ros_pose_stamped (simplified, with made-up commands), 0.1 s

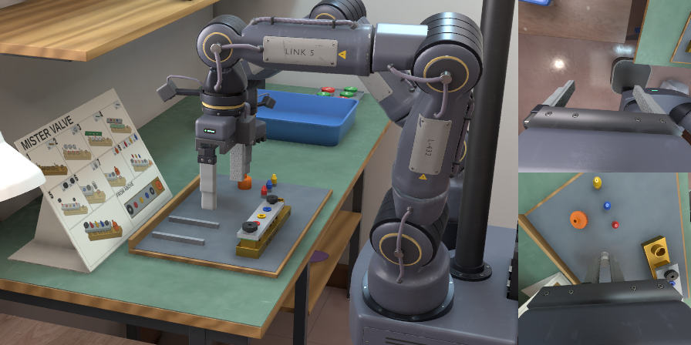R 529 -305 901, 1 0 -100, -93 38 -1, 17. L 327 361 1135, 0 0 -100, 0 -100 0, 110. Base. Camera -96 1501 1630, 29 -89 -36, -95 -31 2
right_pose: {position: {x: 0.5291, y: -0.3053, z: 0.9011}, orientation: {x: -0.558, y: 0.830, z: -0.003, w: 0.003}}
right_gripper: {position: 0.0172}
left_pose: {position: {x: 0.3265, y: 0.3610, z: 1.1346}, orientation: {x: 1.000, y: 0.000, z: -0.001, w: 0.000}}
left_gripper: {position: 0.1100}
base: {forward: 0.0000, left: 0.0000, turn_left: 0.000}

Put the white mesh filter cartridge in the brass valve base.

right_pose: {position: {x: 0.4729, y: -0.2750, z: 0.9031}, orientation: {x: -0.727, y: 0.687, z: -0.001, w: -0.001}}
right_gripper: {position: 0.0157}
left_pose: {position: {x: 0.3264, y: 0.3612, z: 1.1347}, orientation: {x: 1.000, y: 0.000, z: -0.001, w: 0.000}}
base: {forward: -0.0001, left: -0.0001, turn_left: 0.000}
